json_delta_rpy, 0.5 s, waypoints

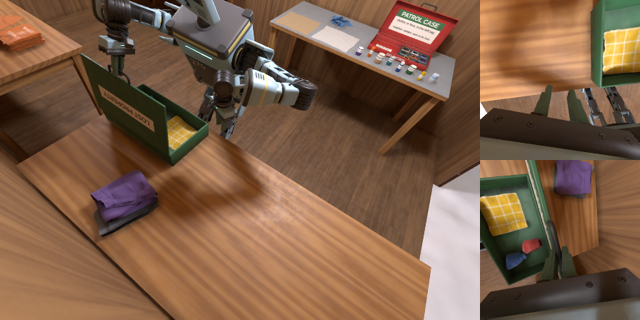R 555 -59 386, 36 0 -93, 93 0 36, 9. L 400 322 239, 0 0 -100, -38 -93 0, 30. Base. Camera 959 709 941, -53 -25 -81, -56 82 11

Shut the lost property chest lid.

{"right": {"position": {"x": -63.0, "y": -0.8, "z": -13.7}, "rotation": {"roll": -0.6, "pitch": 4.7, "yaw": 0.3}, "grip": 0.00}, "left": {"position": {"x": 0.2, "y": 0.0, "z": 0.2}}, "base": {"forward": 0.1, "left": -0.1, "turn_left": 0.0}}
